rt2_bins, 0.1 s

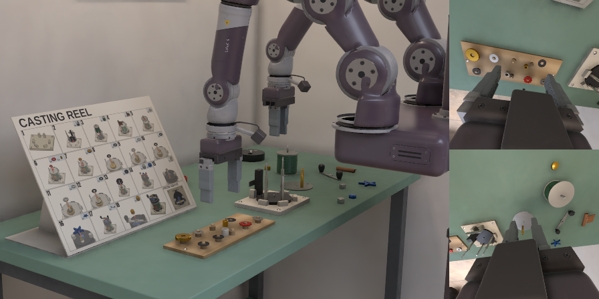R 473 -190 996, -1 1 -100, 0 -100 -1, 30. L 361 252 938, 0 0 -100, 0 -100 0, 94. Base. Camera -469 1462 1348, 55 -81 -21, -83 -56 1

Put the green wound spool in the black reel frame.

0 133 111 125 128 128 128 172 128 128 128 128 128 128 0 128 128 128
